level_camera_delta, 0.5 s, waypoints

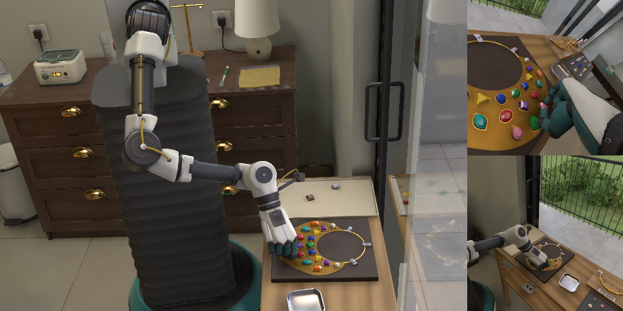R 30 1063 1145, 0 100 1, 35 1 -94, 2, tips 17 33 107, 18 57 108, 7 44 64, -10 41 57, -22 41 52. Base. Camera 1086, -6 54 84, 99 10 0

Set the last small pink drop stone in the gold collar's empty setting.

R500503500499505500498t500504498i500497498m500500500r500500500l501499501 B500500500
